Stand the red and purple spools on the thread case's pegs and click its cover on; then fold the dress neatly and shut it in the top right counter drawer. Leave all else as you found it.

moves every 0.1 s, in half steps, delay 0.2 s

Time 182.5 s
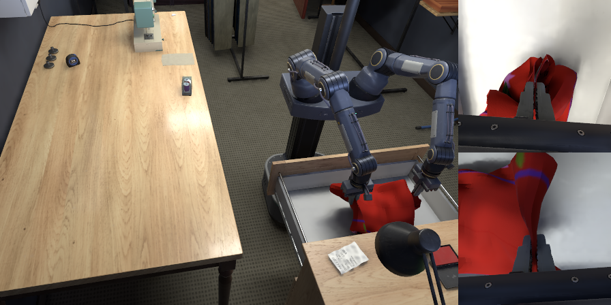C545 R636787470511599503402512482006e602682526 L706787483501600501517500402003e712676542

R491546533 L494546535
R491546538 L493546537500498500500
R492544534 L495546533
R493542528 L498546528
R492540521 L499546521
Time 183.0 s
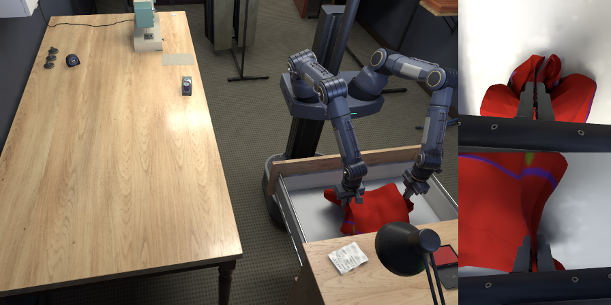C545 R634802478511599503402512482006e602686525 L705801491501600500518500402003e711681540

R494538513 L499544515
R497538512 L499544511
R497536507 L501544507
R497536507 L501546507
R495536506 L501546507
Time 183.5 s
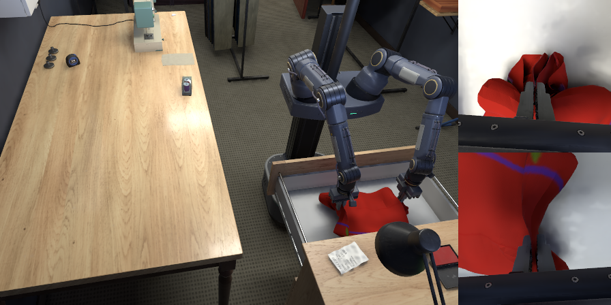C545 R632813482511599503402512482006e602692524 L705814495501600500518500402003e710689538

R497536507 L500544509
R497534505 L499540506e510540498
R497530505 L499538506e506542496
R497518505 L500522504
R499504502498500499500 L499506502
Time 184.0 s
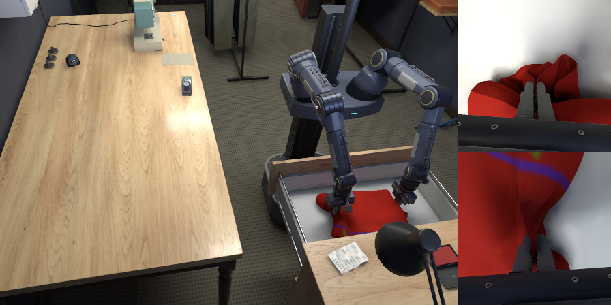C545 R631823483511599503402511482006e603701523 L705827496501600501518500402003e711699536

hold
hold
R499498502
hold
hold
R501498503
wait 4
R496498500500500500540 L499498502500500500540
R493498501500500500540 L501494503500500500540
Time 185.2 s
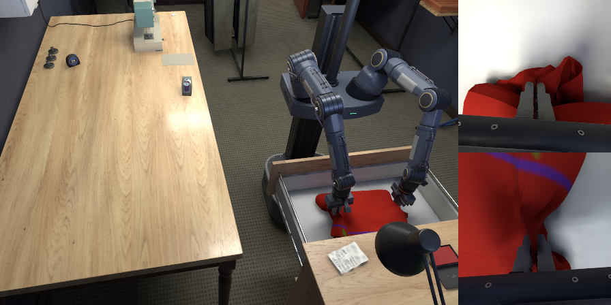C545 R631824483511599502402512482006e603702522 L705829496501600500518500402003e711702536

R491496500500500500540 L505476503500500500540
R489496499500500500540 L507456503500500500540
R489496499500500500540 L510442503500500500535
R491496500500500500540 L509440504
R491496500500500500531 L509440504
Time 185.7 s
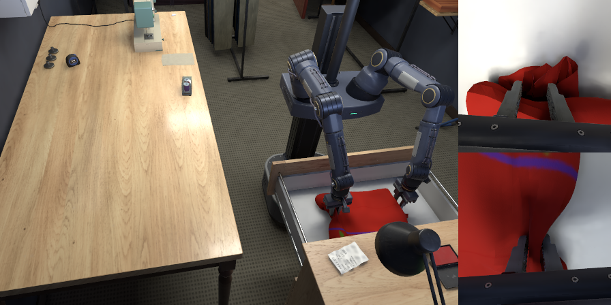C545 R629824483511599502402512482026e602702522 L706823497501600500518500402043e712698536

R489490499 L509440504
R491464500 L507426508
R493432501 L504408511
R491406500 L503398512
R491394500 L503392512500500500500e513424542
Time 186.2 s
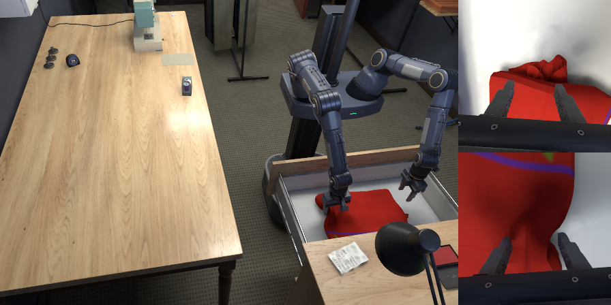C545 R627819482511599502402512482064e600699522 L709804498501600500518500402056e714682540

R495392506 L501394516
R497388512 L501394521
R499390520 L495404542
R505396527 L491418560
R518408546499500502500 L489440564
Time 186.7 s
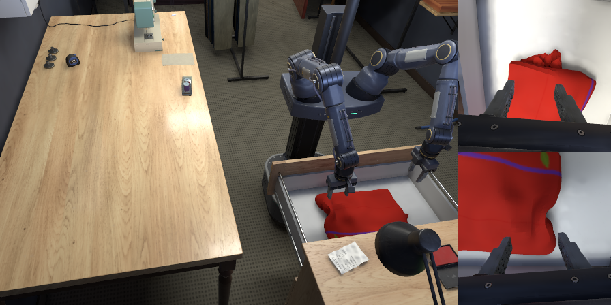C545 R626790484511599502402511482064e596675528 L709776502501600500518500402056e716660553

R529426565500500504500 L490462553
R541448582499500506500 L494480530
R547470591498500508500 L497494510
R551478596498498508500
R550480595501498507500
